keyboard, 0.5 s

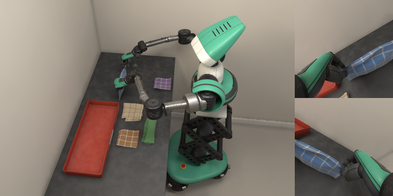R -170 1271 1478, -15 98 -16, -98 -13 12, 0, tips 16 40 123, 17 55 124, 7 45 63, -10 43 56, -22 42 51. L -195 1268 1259, -10 98 18, 99 12 -12, 0, tips 16 -40 123, 17 -55 124, 6 -45 63, -10 -43 56, -22 -42 51. Base. Camera 2229, 0 74 68, 100 0 0

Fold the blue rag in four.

R> d44 f44 s6 i1 j6 L> d44 f44 s5 i1 j6
